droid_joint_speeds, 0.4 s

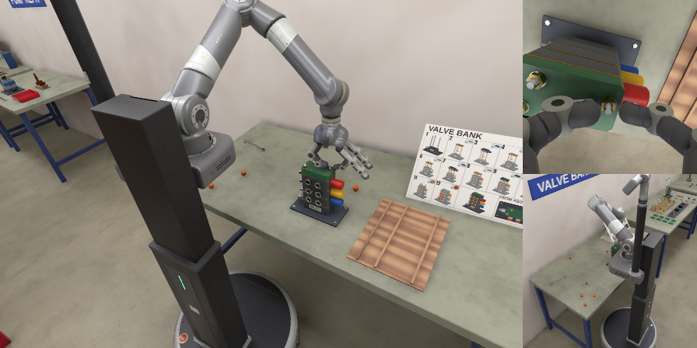R joints -1 51 -62 123 49 58 -34, 341 -343 209, 0 0 -100, 10 -99 0, 16, tips 0 -21 158, 30 125 157, 0 19 161, -30 124 157. Torso joints 938. Base. Camera -505 -676 860, 65 49 -59, 53 -84 -12

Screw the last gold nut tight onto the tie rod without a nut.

[0.03, -0.02, 0.02, 0.00, 0.01, 0.00, -0.05, 0.96, 0.000, 0.012, 0.001, 0.000, 0.000, 0.000, 0.000, -0.015, -0.002, 0.000, 0.000, 0.000, 0.000, 0.000, 0.000, 0.000]
